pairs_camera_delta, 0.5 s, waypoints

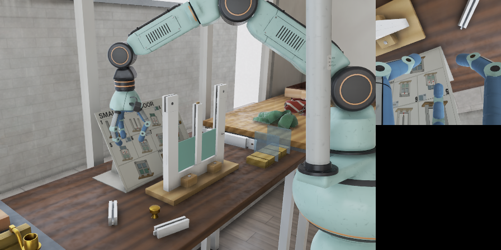R -184 39 1024, 1 96 28, -100 1 -1, 62, tips 0 -39 146, 34 20 146, -33 20 146. Base. Camera 525, 1 -96 -28

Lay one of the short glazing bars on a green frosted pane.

position x=-33 y=+171 z=-81 rotation rx=+0.2 ry=-10.6 rz=-1.8 grip=+1 thumb thumb_x=+0 thumb_y=+0 thumb_z=-1 index index_x=+0 index_y=+0 index_z=+0 middle middle_x=-1 middle_y=+0 middle_z=+0 | base forward=+0 left=+0 turn_left=+0.0
